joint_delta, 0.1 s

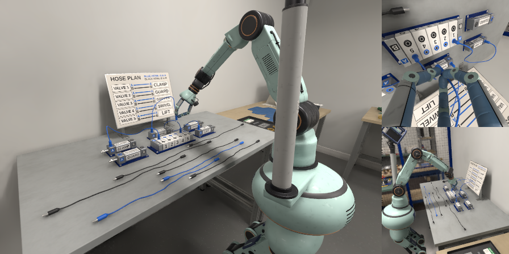R joints 2 21 104 51 40 -89, 544 109 1018, 30 49 -82, 57 60 57, 6, tips 0 -19 146, 7 -1 142, -7 -1 143. Torso joints 279. Base. Camera -249 714 1321, 69 -63 -36, -66 -75 3

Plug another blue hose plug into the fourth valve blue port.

R507558526643470345501t500501500i485497491m515497492 B500500500
